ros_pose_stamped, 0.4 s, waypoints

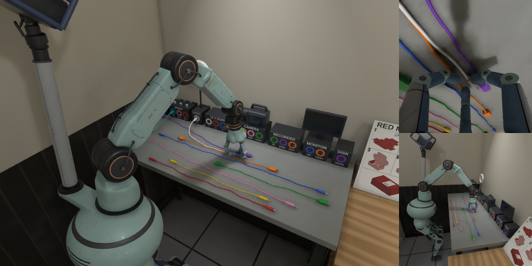R 488 -224 12, 1 -16 -99, 49 -86 14, 21, tips 0 -19 133, 16 9 132, -16 9 132. Base. Camera -436 -607 786, 70 46 -54, 52 -85 -4
pose: {position: {x: 0.4883, y: -0.2245, z: 0.0122}, orientation: {x: 0.965, y: 0.252, z: -0.017, w: 0.078}}
gripper: {position: 0.0210}
thumb: {thumb_x: 0.0000, thumb_y: -0.0187, thumb_z: 0.1326}
index: {index_x: 0.0163, index_y: 0.0094, index_z: 0.1322}
middle: {middle_x: -0.0156, middle_y: 0.0091, middle_z: 0.1324}
base: {forward: 0.0000, left: 0.0000, turn_left: 0.000}

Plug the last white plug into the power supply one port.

pose: {position: {x: 0.4882, y: -0.2246, z: -0.0001}, orientation: {x: 0.965, y: 0.252, z: -0.016, w: 0.078}}
gripper: {position: 0.0212}
thumb: {thumb_x: 0.0000, thumb_y: -0.0186, thumb_z: 0.1326}
index: {index_x: 0.0161, index_y: 0.0092, index_z: 0.1321}
middle: {middle_x: -0.0159, middle_y: 0.0092, middle_z: 0.1327}
base: {forward: -0.0001, left: 0.0000, turn_left: 0.000}
